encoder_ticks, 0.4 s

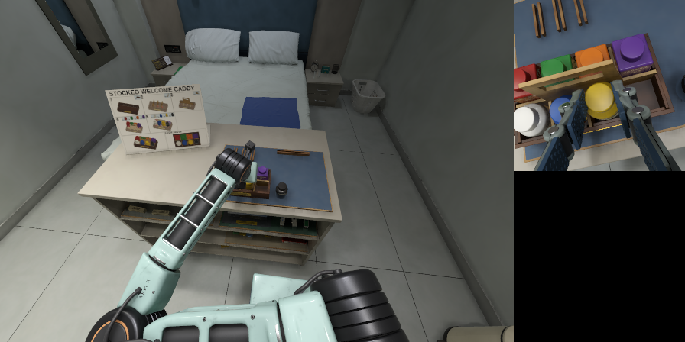R joints -106 100 -99 133 -74 -73 -26, 439 236 896, 56 0 -83, 1 -100 0, 32. Torso joints 329. Base. Camera -3 144 1461, 64 8 -76, 12 -99 0
836,3187,916,3561,1204,1214,1749,32,329,0,0,2048

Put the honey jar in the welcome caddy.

834,3194,934,3561,1220,1223,1750,0,329,0,0,2048
